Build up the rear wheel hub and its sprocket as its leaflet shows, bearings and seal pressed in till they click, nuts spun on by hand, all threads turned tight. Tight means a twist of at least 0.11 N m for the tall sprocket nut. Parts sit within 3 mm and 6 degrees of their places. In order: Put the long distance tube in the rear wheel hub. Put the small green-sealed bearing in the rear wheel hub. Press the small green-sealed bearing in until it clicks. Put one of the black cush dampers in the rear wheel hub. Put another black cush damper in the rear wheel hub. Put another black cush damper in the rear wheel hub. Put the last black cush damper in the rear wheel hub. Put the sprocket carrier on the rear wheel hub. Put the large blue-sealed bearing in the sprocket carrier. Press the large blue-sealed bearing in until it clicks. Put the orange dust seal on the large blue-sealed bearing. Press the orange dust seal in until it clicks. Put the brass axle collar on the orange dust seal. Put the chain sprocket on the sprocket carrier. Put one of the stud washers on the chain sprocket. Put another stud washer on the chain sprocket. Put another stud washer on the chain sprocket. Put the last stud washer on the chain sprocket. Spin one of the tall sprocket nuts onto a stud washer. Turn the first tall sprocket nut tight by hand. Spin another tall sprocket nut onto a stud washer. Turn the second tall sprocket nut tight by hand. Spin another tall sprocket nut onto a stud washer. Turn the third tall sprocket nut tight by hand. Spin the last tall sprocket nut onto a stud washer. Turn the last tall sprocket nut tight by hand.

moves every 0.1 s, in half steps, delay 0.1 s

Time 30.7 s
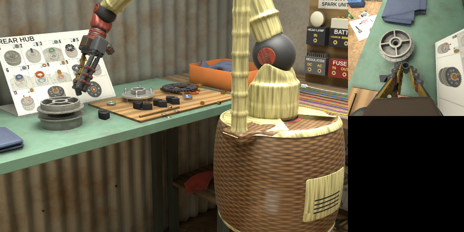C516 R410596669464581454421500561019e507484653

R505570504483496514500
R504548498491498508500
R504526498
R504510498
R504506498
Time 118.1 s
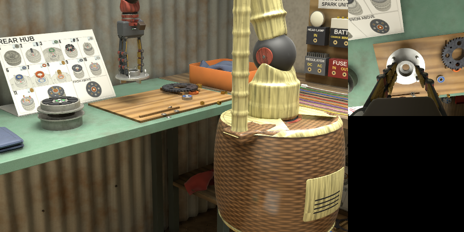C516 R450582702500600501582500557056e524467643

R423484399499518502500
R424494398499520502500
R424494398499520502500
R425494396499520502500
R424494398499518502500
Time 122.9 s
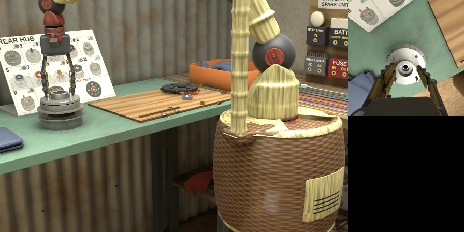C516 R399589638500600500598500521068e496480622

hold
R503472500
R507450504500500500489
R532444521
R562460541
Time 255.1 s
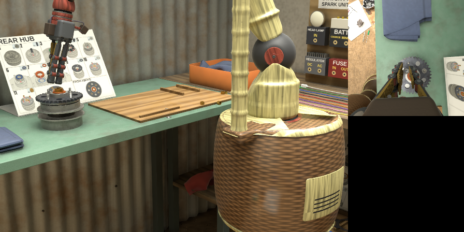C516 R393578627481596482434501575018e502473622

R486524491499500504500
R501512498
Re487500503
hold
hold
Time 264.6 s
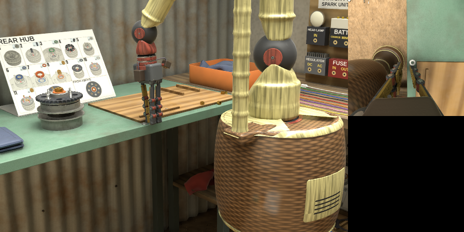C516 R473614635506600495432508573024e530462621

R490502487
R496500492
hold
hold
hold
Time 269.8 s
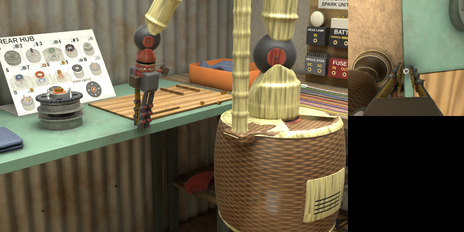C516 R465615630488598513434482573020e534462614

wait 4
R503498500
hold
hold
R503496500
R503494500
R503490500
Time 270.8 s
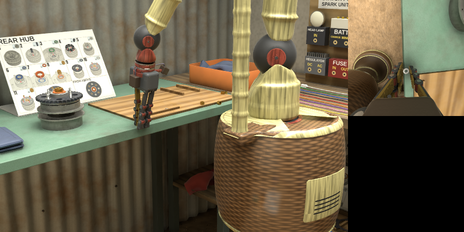C516 R465615630488598513434482573018e534462614

R503488500
hold
hold
R501498498
hold
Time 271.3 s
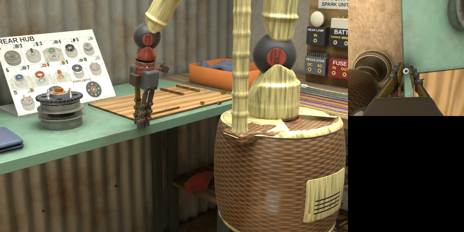C516 R465614630488598513434482573018e535462614

hold
hold
R503492500
R503486500
R503482500
R503480503
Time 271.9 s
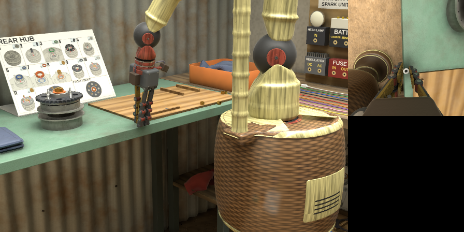C516 R465612630488598513433482573018e536461613

R502470517
R500462534
R500470560500502500500
R501488577
R501508571500502500500
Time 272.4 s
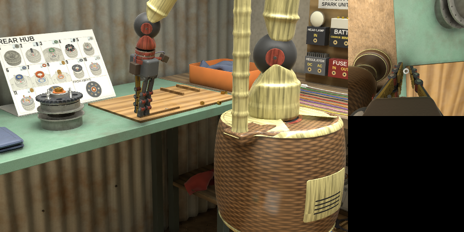C516 R465606641488599513434483573018e539459617

R502522551502502501500
R504520527
R504512508
R503504500
R503502497500500500509
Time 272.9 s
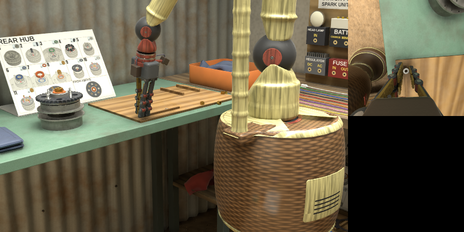C516 R465610648488598513435482574018e536461620

hold
hold
hold
hold
hold
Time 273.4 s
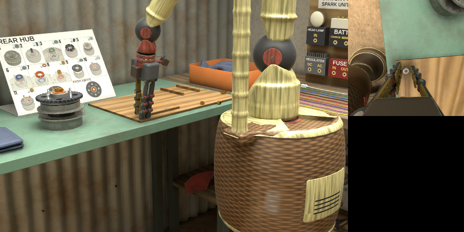C516 R465611648488598513435482574027e535461620

hold
R503498503495500493500
R500498503487500487500
R500498503482500485500
R502498501482500485500
R503496500488500490500
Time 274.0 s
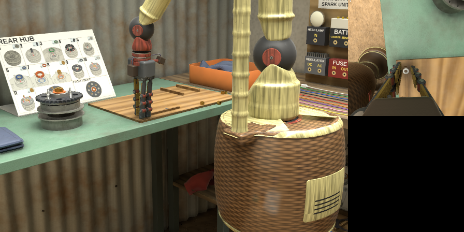C516 R464611649498600502434497575027e530462624

R501496498
hold
R503496500500500500489
hold
hold
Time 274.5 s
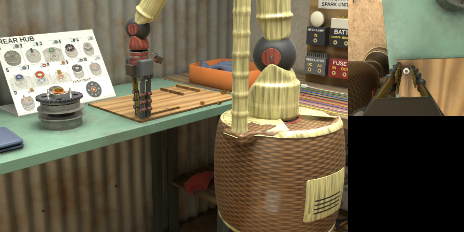C516 R464611648500600500434500575027e529463625

hold
hold
hold
hold
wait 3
R503490500
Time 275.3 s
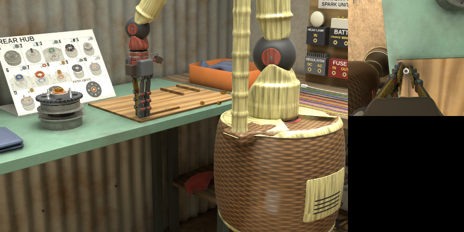C516 R464611649500600500434500575018e529463625

R503480500
R500454500499498502500
R496426499497494503500
R484400497495486506500
R468388497492480506500
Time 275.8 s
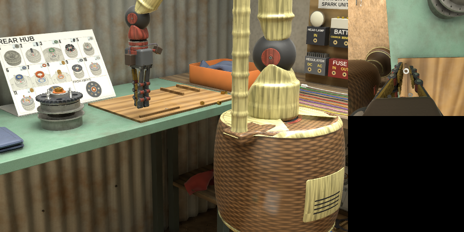C516 R463600648498600499431500573018e534460623

R441396495490474509500
R413416495488472508500
R391450493486472507500
R376476493486472507500
R373494490485470508500
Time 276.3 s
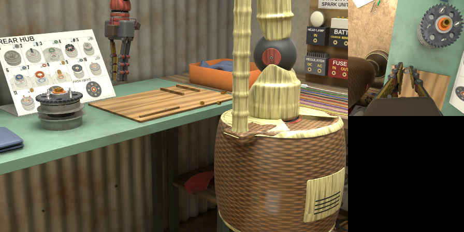C516 R440579647493599487415501553018e530459624

R373498490485472508500
R377500491487474510500
R384504492488478508500
R405514492492484506500
R431524492495490503500
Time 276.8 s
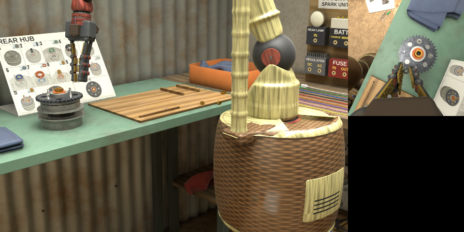C516 R411580646492597476406501535018e510469630

R464516496
hold
R503496500
hold
hold
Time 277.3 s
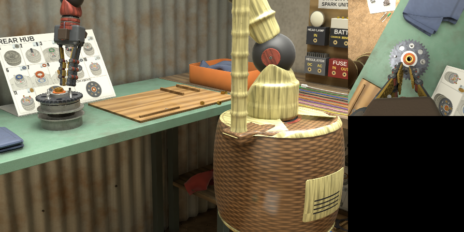C516 R404582645492596474405501532018e502475632

R501500498499500502500
R503502505
R507504516
R509506518
R507504511
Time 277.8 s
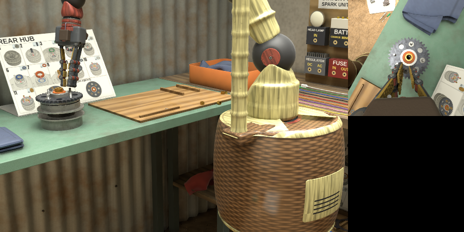C516 R405584648491596473405500532018e502476634

R504502501
R504502498
hold
R503498500
R501498498
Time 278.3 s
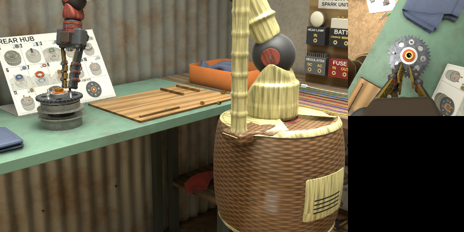C516 R405585648491596473405500532018e502476634

hold
R501498496503500500500
R501498496504500498500
R499498494510500498500
R499498494517500496500
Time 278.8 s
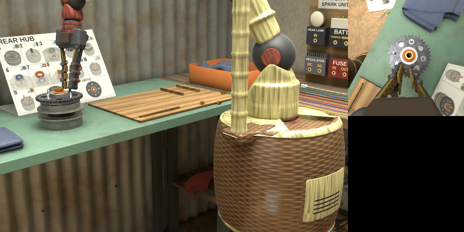C516 R405586648492597476405501532018e501476633

R501498493521500494500
R501498493522500492500
R501500496522500495500
R501500496522500495500
R503502497517500496500
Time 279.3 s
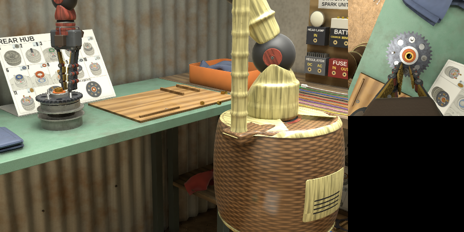C516 R404587647499600496405500532018e500476626

R503504497
R501510498503500500500
R501514498
R501516498
hold
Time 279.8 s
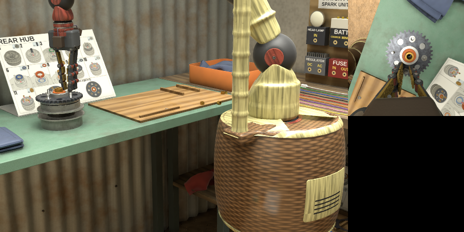C516 R405586646500600500405500532018e499477625

hold
R501516498500500500506
hold
hold
hold
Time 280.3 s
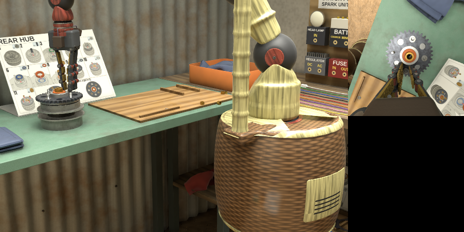C516 R404587647500600499405501531020e498477626

hold
hold
hold
hold
R500488500
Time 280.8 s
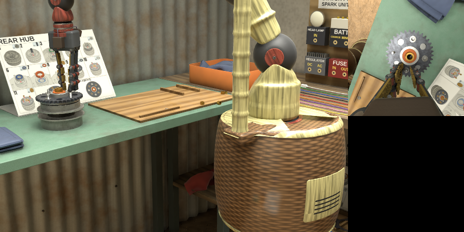C516 R405587646501600499405501531025e498477626

R506468502
R539462512503506503500
R582472527502508501500
R611482538500512500500
R619492542500516497500
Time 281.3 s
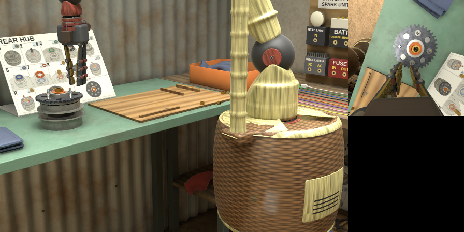C516 R414582650500600500406500535024e506471625

R619496542498520496500
R619498542499522494500
R620496543499522494500
R620496543499522494500
R620496543498524496500
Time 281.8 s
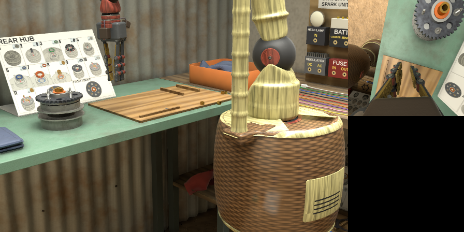C516 R448582662502600498415503553024e530460627

R622498544498524496500
R622498544498524496500
R619502542499524494500
R613524539498522493500
R601550535497520495500
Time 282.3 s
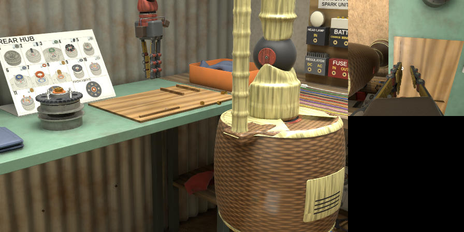C516 R479584672503600495429506570024e546455626

R576580527498518496500
R550594518501516496500
R526590509501512496500
R513572503500508497500
R506540499500504500500
